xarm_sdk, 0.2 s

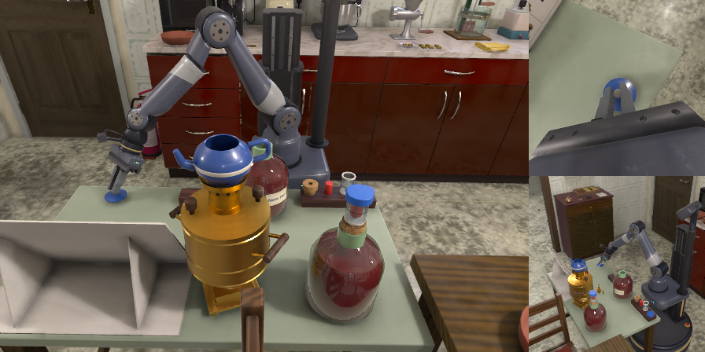R 321 -509 38, 41 -41 -82, -69 -72 1, 14. Base. Camera 1191 -65 672, -83 1 -56, 0 100 1
arm.set_servo_cartesian([321.1, -508.8, 37.9, 179.2, -35.3, -43.1])
arm.set_gripper_position(109)
base.move(0.0, 0.0, 0.0)

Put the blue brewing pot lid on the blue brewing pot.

arm.set_servo_cartesian([322.4, -508.5, 44.2, 179.2, -35.3, -43.2])
arm.set_gripper_position(0)
